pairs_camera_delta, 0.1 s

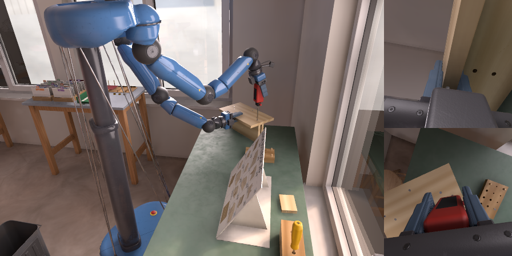R 378 -190 1521, 38 77 51, 29 42 -86, 46. L 284 -73 1677, 86 -28 43, 6 89 46, 19. Base. Camera 1648, -6 -89 -46

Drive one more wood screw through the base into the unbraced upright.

R: position x=+0 y=+14 z=+7 rotation rx=-0.2 ry=+0.5 rz=+0.6 grip=-10 | L: position x=+0 y=-2 z=+0 rotation rx=+0.3 ry=+0.1 rz=-0.4 grip=-19 | base forward=+0 left=+0 turn_left=+0.0
